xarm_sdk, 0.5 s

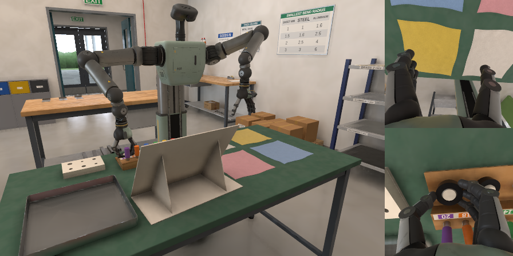R 330 -488 38, 1 3 -100, 0 100 3, 50, tips 0 -33 145, 23 26 147, 0 34 147, -23 26 147. L 427 228 195, 0 0 -100, 0 -100 0, 126, tips 0 76 145, 23 -74 147, 0 -74 147, -23 -74 147. Base. Camera 1500 -772 537, -82 49 -30, 51 86 0
right.set_servo_cartesian([329.9, -488.2, 38.1, 178.3, 0.7, 179.8])
right.set_gripper_position(335)
right.move_thumb(0.0, -33.1, 144.9)
right.move_index(23.0, 26.2, 146.8)
right.move_middle(0.0, 34.2, 146.5)
right.move_ring(-23.0, 25.8, 146.8)
left.set_servo_cartesian([427.1, 227.8, 195.3, -180.0, 0.1, 0.0])
left.set_gripper_position(850)
left.move_thumb(0.0, 75.7, 144.9)
left.move_index(23.0, -74.0, 146.6)
left.move_middle(0.0, -74.0, 146.6)
left.move_ring(-23.0, -74.0, 146.6)
base.move(0.0, 0.0, 0.0)

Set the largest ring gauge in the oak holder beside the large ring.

right.set_servo_cartesian([329.9, -488.0, 28.8, 178.3, 0.8, 179.8])
right.set_gripper_position(233)
right.move_thumb(0.0, -22.0, 142.8)
right.move_index(23.0, 19.9, 145.5)
right.move_middle(0.0, 28.8, 145.6)
right.move_ring(-23.0, 19.4, 145.5)
left.set_servo_cartesian([426.9, 227.8, 195.3, -180.0, 0.1, 0.0])
base.move(-0.1, 0.0, 0.0)
